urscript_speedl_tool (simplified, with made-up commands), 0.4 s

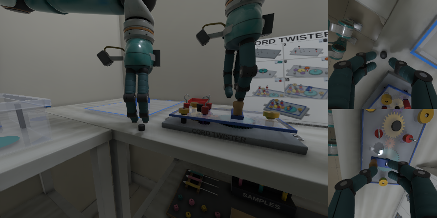R 158 15 254, 9 100 5, 27 -7 96, 19, tips 0 -18 146, 12 18 147, -12 18 147. L -50 64 258, 0 100 -1, 1 1 100, 23, tips 0 21 145, 12 -19 147, -12 -19 147. Base. Head 28 12. Camera 105, 0 20 98, 100 0 0

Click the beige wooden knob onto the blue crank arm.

right: speedl(in_tool([-0.002, -0.001, -0.030, 0.00, 0.00, 0.00]), a=5)
right: rq_move(203)
right: set_thumb([0.000, -0.003, 0.000])
right: set_index([0.000, 0.000, 0.000])
right: set_middle([0.000, 0.000, 0.000])
left: speedl(in_tool([0.000, 0.000, 0.000, 0.00, 0.00, 0.00]), a=5)
left: rq_move(209)
left: set_thumb([0.000, 0.000, 0.000])
left: set_index([0.000, 0.000, 0.000])
left: set_middle([0.000, 0.000, 0.000])
set_base([0.000, 0.000, 0.000])
set_head([0.00, 0.00])
